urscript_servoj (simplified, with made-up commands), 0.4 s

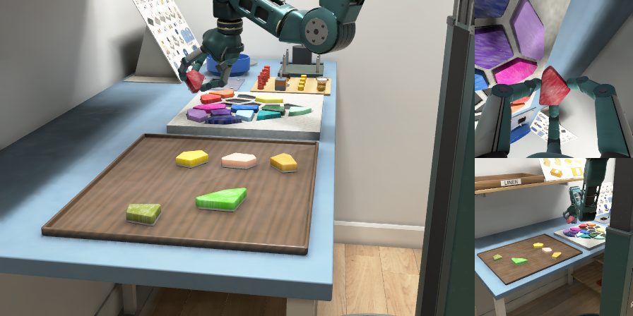R joints 33 15 100 -6 -110 -15, 482 -265 108, 61 -32 -73, 71 -18 68, 48, tips 0 -31 152, 28 16 152, -28 16 152. Torso joints 716. Base. Camera 262 1184 395, 8 -94 -32, -100 -8 0
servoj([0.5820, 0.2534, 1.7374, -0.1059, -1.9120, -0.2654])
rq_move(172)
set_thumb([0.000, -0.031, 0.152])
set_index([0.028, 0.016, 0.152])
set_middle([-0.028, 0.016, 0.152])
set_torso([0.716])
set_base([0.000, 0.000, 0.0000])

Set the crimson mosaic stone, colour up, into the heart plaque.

servoj([0.7274, 0.3276, 1.6128, 0.3718, -1.9137, 0.4162])
rq_move(198)
set_thumb([0.000, -0.026, 0.150])
set_index([0.022, 0.013, 0.150])
set_middle([-0.022, 0.013, 0.150])
